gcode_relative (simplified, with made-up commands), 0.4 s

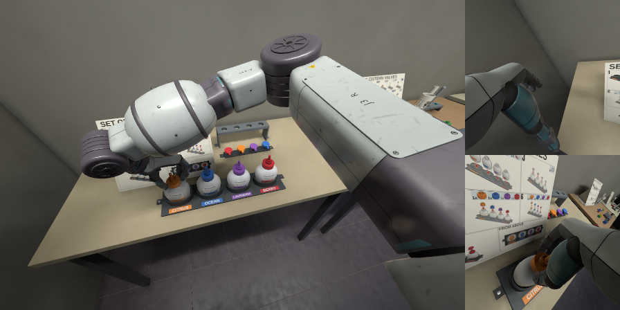R 606 103 121, 0 0 -100, 55 -84 0, 41, tips 21 25 153, 34 87 154, 9 87 154. L 604 461 402, -1 0 -100, -73 -68 1, 119, tips 21 14 152, 30 -130 154, 6 -130 154. Base. Head -14 44. Camera 215 -20 578, 70 -18 -69, -25 -97 0

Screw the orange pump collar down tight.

T1 G91 G1 X-0.9 Y0.0 Z0.8 A0.2 B-0.1 C7.3 S45.4
T1 M100 (thumb) 0.7 -4.4 0.2
T1 M100 (index) 0.2 4.5 0.2
T1 M100 (middle) -0.2 4.5 0.2
